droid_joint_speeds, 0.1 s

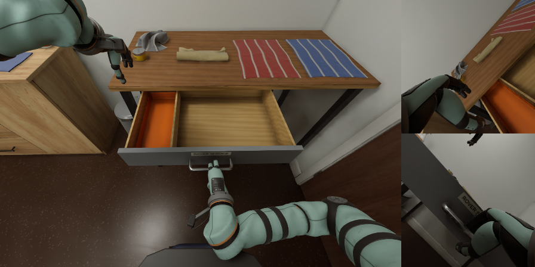R joints 46 30 -80 128 8 -128 130, 414 -39 23, 56 0 -83, 83 1 56, 25, tips 13 22 104, 18 59 106, 4 60 106. L joints 99 73 -64 110 94 -91 90, 599 202 281, 9 0 -100, -100 0 -9, 52, tips 13 -7 105, 18 -72 105, 3 -71 105. Torso joints 147. Base. Head 0 39. Camera 211 1 525, 59 0 -81, 0 -100 0

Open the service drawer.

[-0.07, -0.02, 0.01, 0.05, -0.01, -0.02, 0.00, 0.86, 0.000, -0.026, 0.002, 0.001, 0.019, 0.001, 0.000, 0.000, 0.000, 0.00, 0.00, 0.00, 0.00, 0.00, 0.00, 0.00, 0.34, 0.000, 0.000, 0.000, 0.000, 0.000, 0.000, 0.000, 0.000, 0.000, 0.000, 0.000, 0.000, 0.00, 0.00, 0.00]
